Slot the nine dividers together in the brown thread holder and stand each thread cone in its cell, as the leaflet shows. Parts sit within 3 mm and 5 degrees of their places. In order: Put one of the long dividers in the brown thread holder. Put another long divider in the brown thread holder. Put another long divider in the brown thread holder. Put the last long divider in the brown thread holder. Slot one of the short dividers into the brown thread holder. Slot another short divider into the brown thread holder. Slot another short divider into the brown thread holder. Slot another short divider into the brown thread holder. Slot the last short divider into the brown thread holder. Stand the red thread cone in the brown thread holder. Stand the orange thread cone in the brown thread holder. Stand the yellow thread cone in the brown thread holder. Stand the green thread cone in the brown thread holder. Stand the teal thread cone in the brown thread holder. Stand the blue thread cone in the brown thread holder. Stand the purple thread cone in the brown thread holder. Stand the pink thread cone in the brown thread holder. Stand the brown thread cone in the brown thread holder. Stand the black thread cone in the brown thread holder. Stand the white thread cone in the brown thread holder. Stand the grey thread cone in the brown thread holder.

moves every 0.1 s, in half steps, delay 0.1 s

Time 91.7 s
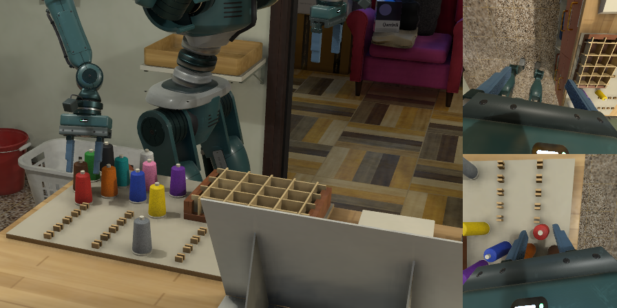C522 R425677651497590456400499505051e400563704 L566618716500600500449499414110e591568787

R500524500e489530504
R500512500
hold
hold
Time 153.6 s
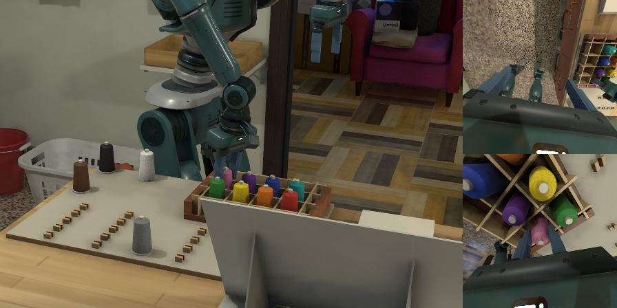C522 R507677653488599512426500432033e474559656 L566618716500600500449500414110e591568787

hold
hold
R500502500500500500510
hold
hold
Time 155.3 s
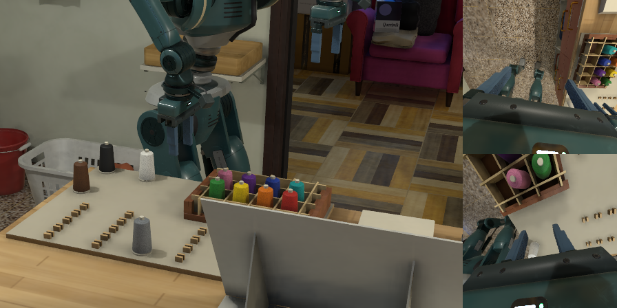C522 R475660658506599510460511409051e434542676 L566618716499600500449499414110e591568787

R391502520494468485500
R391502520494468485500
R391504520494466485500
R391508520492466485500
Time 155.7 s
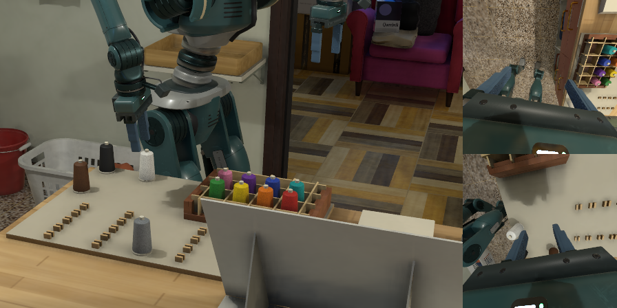C522 R451660662515598508484510402051e416544693 L566618716499600500449499414110e591568787

R393512520492466485500
R399520521492468486500
R405530520490470486500e456544557
R428534516492474488500e476532524
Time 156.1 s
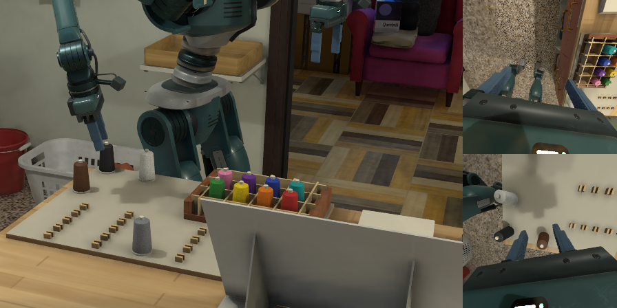C522 R428664667525597507509504400051e402554710 L566618716500600500449499414110e591568787

R458534509493480493500e490524498
R484526501496488497500e498514487
R494512499e499506492
Re501500496
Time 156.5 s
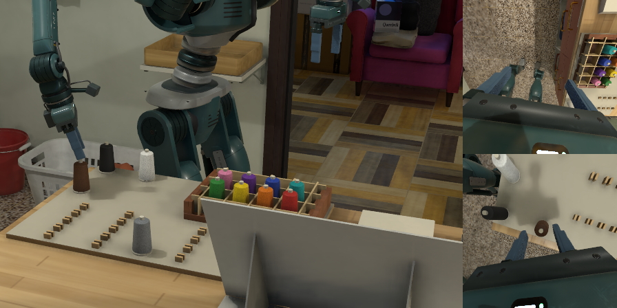C522 R420670669529595506521500402051e400557710 L566618716500600500449500414110e591568787

hold
hold
R502510500
R500522500
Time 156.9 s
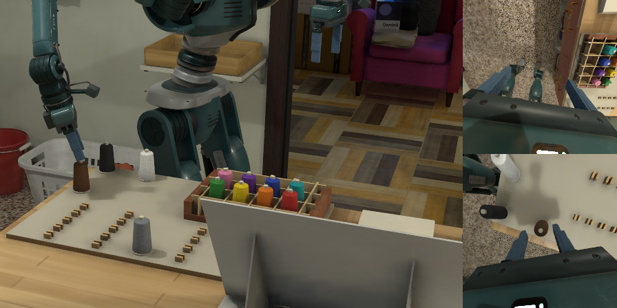C522 R420671669529595506521500402051e400558709 L566618716500600500449499414110e591568787

R500536498
R500544498
R500538500
R500524500
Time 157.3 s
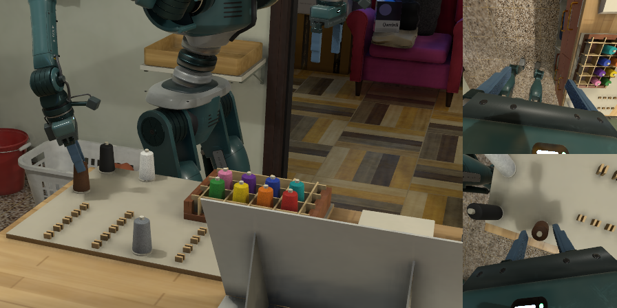C522 R420678669529595506521500402051e399562706 L566618716500600500449499414110e591568787

R500510500
hold
hold
R500500500500500500460
R500500500500500500460
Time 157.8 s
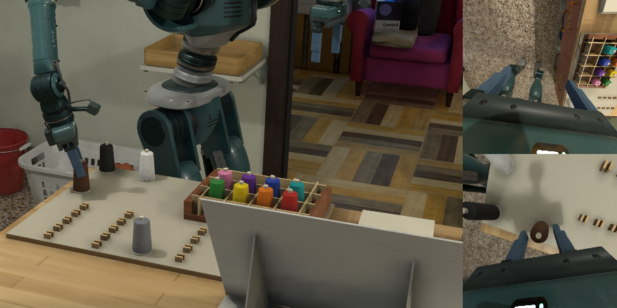C522 R420681669529595506521500402051e399565705 L566618716500600500449499414110e591568787

R500500500500500500460
R500500500500500500460
R500500500500500500466
hold
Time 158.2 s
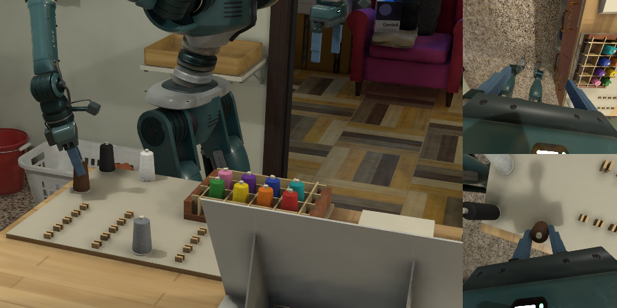C522 R420681669529595506521500402033e399565705 L566618716500600500449500414110e591568787

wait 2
R500484500
R502464500
R517440497500504500500
R536424494500508500500
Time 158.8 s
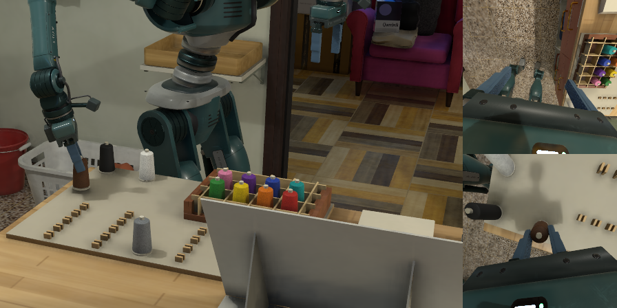C522 R421675669529596506521500402033e400559707 L566618716500600500449500414110e591568787

R561426488500510500500
R584438486500512500500
R596452482500512500500
R601464481500512500500
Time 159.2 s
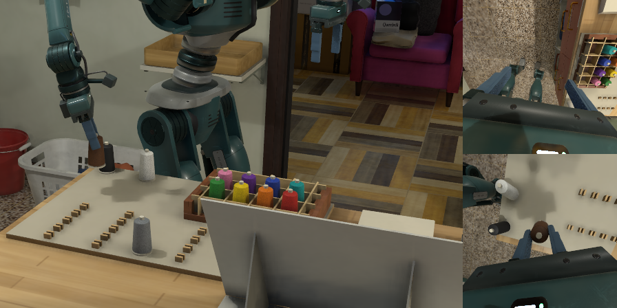C522 R435660666528596503513500401033e408546705 L566618716500600500449500414110e591568787

R605472481500512498500
R607476482498512498500
R608482484498512500500
R608486484500510500500
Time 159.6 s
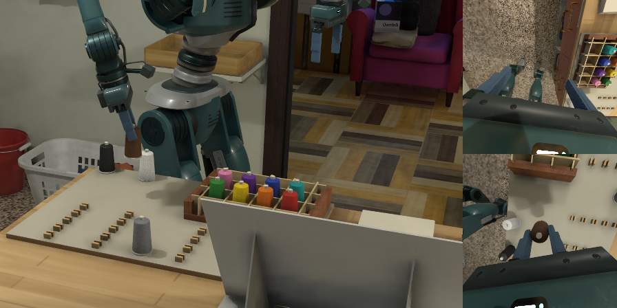C522 R459654661529596500504499400033e420539693 L566618716500600500449500414110e591568787

R610488484500510498500
R608490484500512498500
R608492484498512500500
R610494484498512500500
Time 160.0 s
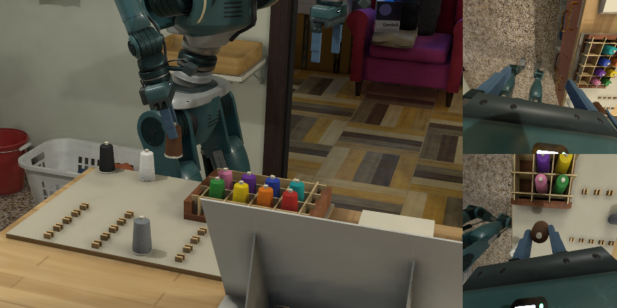C522 R483652658529596498496500400033e439534680 L566618716500600500449500414110e591568787

R610494486498512498500
R610494486498512498500
R610496486500512498500
R612498487500512498500
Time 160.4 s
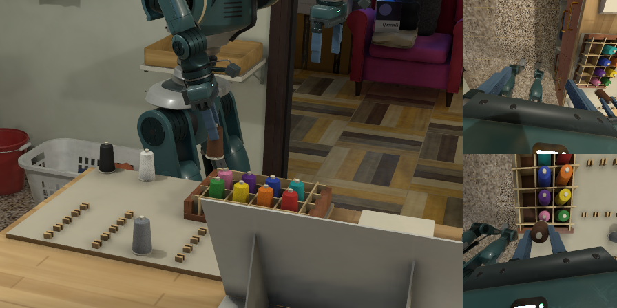C522 R507651656529596496487499401033e463532674 L566618716500600500449500414110e591568787

R608502486498510498500
R603504489498510498500e584514494
R603508489498510498500e565526487
R605516489498510500500e557540477
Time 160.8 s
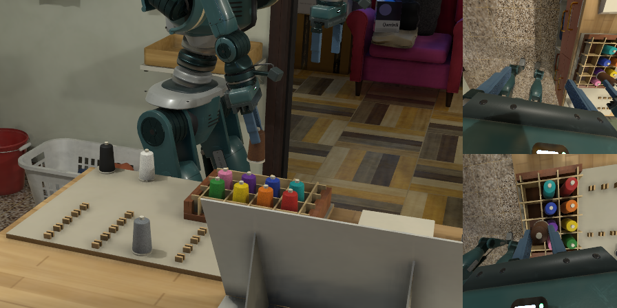C522 R530653654529595494479500402033e482536671 L566618716500600500449500414110e591568787

R597530488498512500500e555550473
R585542490498512498500e553556475
R556542493498508498500e540548480
R525536494498504498500e526534488
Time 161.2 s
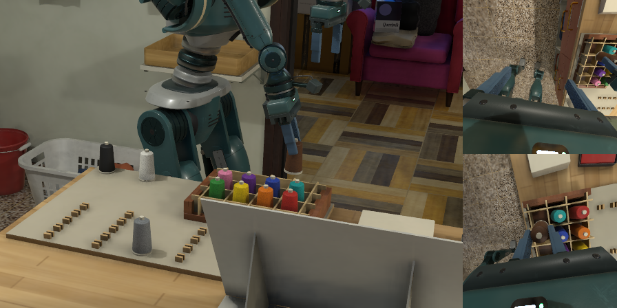C522 R550660653529595492472500404033e493547666 L566618716500600500449500414110e591568787

R507522495e513518494
R501508496500502500500e504506499
hold
hold
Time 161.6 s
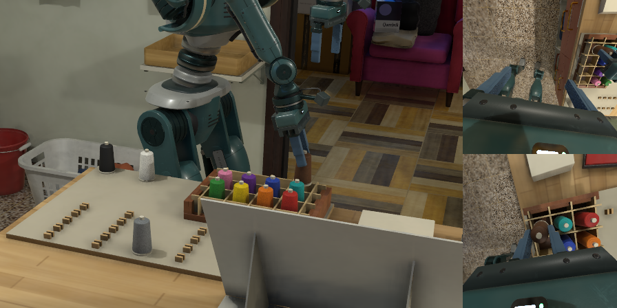C522 R552664653529595491470500405033e494550665 L566618716500600500449500414110e591568787

hold
hold
R500512500
R500526500e511518494
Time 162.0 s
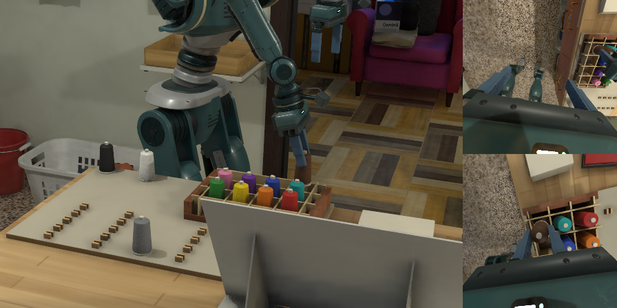C522 R552665653529595491470500405033e495550665 L566618716500600500449500414110e591568787

R498540500e512530488
R498548500e516536489
R500540500e515530492
R502524500e509520495
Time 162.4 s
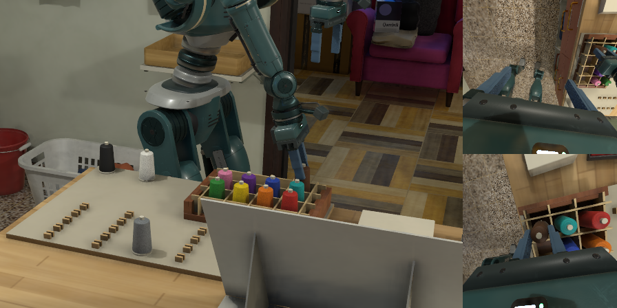C522 R552674653529595491470500405033e498557663 L566618716500600500449500414110e591568787

R500514500e503512496
R500510500e497510493
hold
R500500500
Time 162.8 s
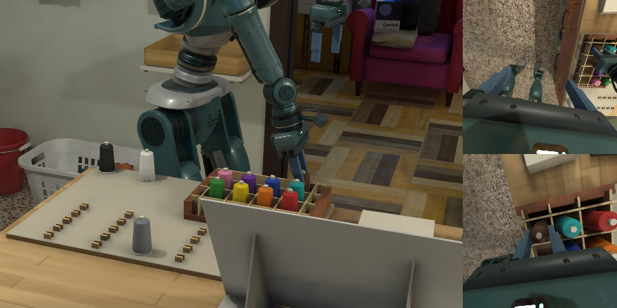C522 R552677653529595491470500405033e498559662 L566618716500600500449499414110e591568787

hold
hold
R500500500500500500510
hold
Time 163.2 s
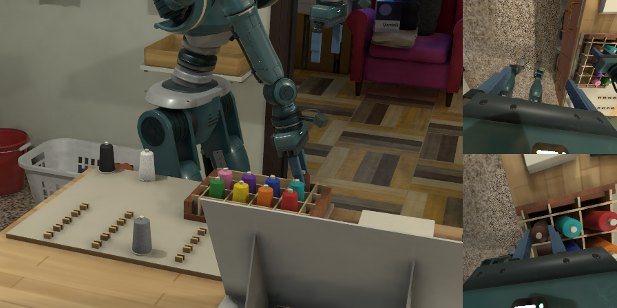C522 R552677653529595491470500405034e498559662 L566618716500600500449500414110e591568787

hold
hold
R500496500
R500480500e473494491
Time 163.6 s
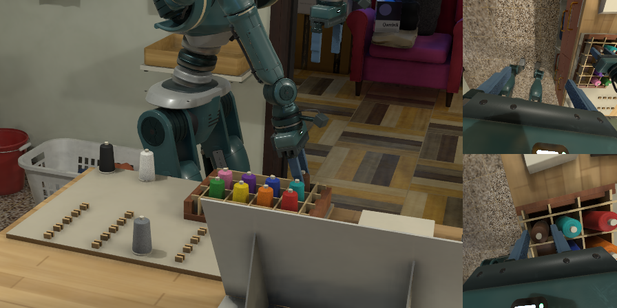C522 R552676653529595491470500405043e498559662 L566618716500600500449499414110e591568787

R496458501e444490484
R475436502508508501500e405490476
R449426503513516504508e382486480
R420444507517520507500
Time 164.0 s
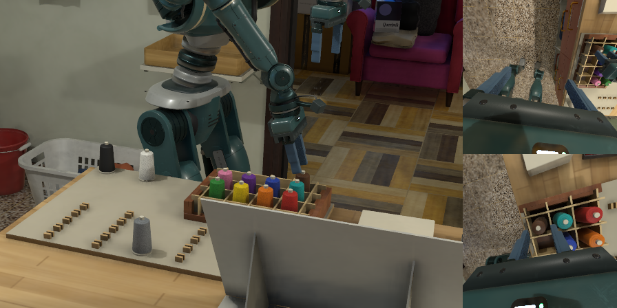C522 R546664653528596493464504407044e480556658 L566618716500600500449499414110e591568787

R399470511519522509500
R388490513521522510500
R386500515519522509500
R383504519518522511500
